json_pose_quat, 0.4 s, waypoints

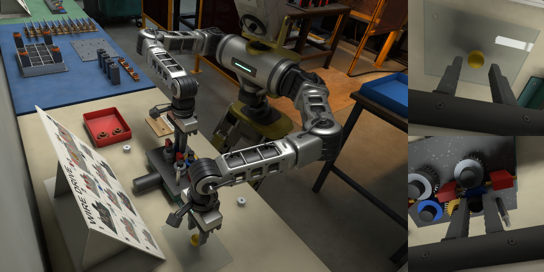R 414 46 921, 1 0 -100, -15 -99 0, 20. L 552 304 874, 0 0 -100, -15 -99 0, 40. Base. Camera 857 584 1517, -56 -55 -62, -75 65 10
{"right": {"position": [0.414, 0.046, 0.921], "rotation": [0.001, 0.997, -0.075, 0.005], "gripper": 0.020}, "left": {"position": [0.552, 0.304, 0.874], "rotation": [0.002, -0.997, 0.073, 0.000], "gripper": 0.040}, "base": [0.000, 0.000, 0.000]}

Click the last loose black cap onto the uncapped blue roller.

{"right": {"position": [0.413, 0.046, 0.915], "rotation": [0.001, 0.997, -0.074, 0.004], "gripper": 0.000}, "left": {"position": [0.552, 0.304, 0.866], "rotation": [0.001, -0.997, 0.073, 0.001]}}
